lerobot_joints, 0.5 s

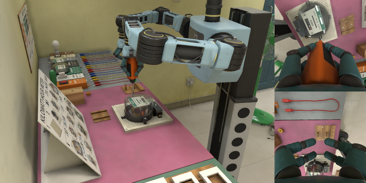R joints 105 73 -101 118 -85 91 28, 414 -300 170, 0 0 -100, -96 -27 0, 17, tips 18 -16 109, 19 17 109, -19 17 109, -19 -17 109. L joints 99 10 -88 96 -81 93 81, 390 -45 203, -1 0 -100, 100 -9 -1, 19, tips 19 17 130, 19 -18 130, -19 -17 130, -19 17 130. Torso joints 675. Base. Camera 447 973 612, -7 -89 -45, -100 8 -1
{"right_j1.pos": 104.9, "right_j2.pos": 73.3, "right_j3.pos": -101.0, "right_j4.pos": 117.8, "right_j5.pos": -84.8, "right_j6.pos": 90.7, "right_j7.pos": 28.4, "right_grip.pos": 15, "right_thumb_x.pos": 18.5, "right_thumb_y.pos": -16.3, "right_thumb_z.pos": 109.3, "right_index_x.pos": 18.6, "right_index_y.pos": 16.6, "right_index_z.pos": 109.4, "right_middle_x.pos": -18.6, "right_middle_y.pos": 16.6, "right_middle_z.pos": 108.9, "right_ring_x.pos": -18.6, "right_ring_y.pos": -16.7, "right_ring_z.pos": 108.9, "left_j1.pos": 98.6, "left_j2.pos": 10.2, "left_j3.pos": -87.8, "left_j4.pos": 96.2, "left_j5.pos": -80.9, "left_j6.pos": 92.9, "left_j7.pos": 81.5, "left_grip.pos": 17, "left_thumb_x.pos": 19.0, "left_thumb_y.pos": 17.4, "left_thumb_z.pos": 130.3, "left_index_x.pos": 18.6, "left_index_y.pos": -18.0, "left_index_z.pos": 130.2, "left_middle_x.pos": -18.6, "left_middle_y.pos": -16.8, "left_middle_z.pos": 130.4, "left_ring_x.pos": -18.6, "left_ring_y.pos": 16.7, "left_ring_z.pos": 130.4, "t1.pos": 675.2, "forward.pos": 0.0, "left.pos": 0.0, "turn_left.pos": 0.0}

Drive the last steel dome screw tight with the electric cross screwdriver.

{"right_j1.pos": 104.8, "right_j2.pos": 73.4, "right_j3.pos": -101.0, "right_j4.pos": 117.8, "right_j5.pos": -84.8, "right_j6.pos": 90.7, "right_j7.pos": 28.4, "right_grip.pos": 15, "right_thumb_x.pos": 18.5, "right_thumb_y.pos": -16.7, "right_thumb_z.pos": 109.5, "right_index_x.pos": 18.6, "right_index_y.pos": 16.5, "right_index_z.pos": 109.6, "right_middle_x.pos": -18.6, "right_middle_y.pos": 16.7, "right_middle_z.pos": 109.6, "right_ring_x.pos": -18.6, "right_ring_y.pos": -16.0, "right_ring_z.pos": 109.6, "left_j1.pos": 98.2, "left_j2.pos": 10.5, "left_j3.pos": -88.1, "left_j4.pos": 96.8, "left_j5.pos": -81.5, "left_j6.pos": 92.3, "left_j7.pos": 81.7, "left_grip.pos": 4, "left_thumb_x.pos": 17.5, "left_thumb_y.pos": -9.9, "left_thumb_z.pos": 115.9, "left_index_x.pos": 21.6, "left_index_y.pos": 25.0, "left_index_z.pos": 98.2, "left_middle_x.pos": -15.6, "left_middle_y.pos": 25.2, "left_middle_z.pos": 99.4, "left_ring_x.pos": -15.6, "left_ring_y.pos": -26.2, "left_ring_z.pos": 98.4, "t1.pos": 675.3, "forward.pos": 0.0, "left.pos": 0.0, "turn_left.pos": 0.0}
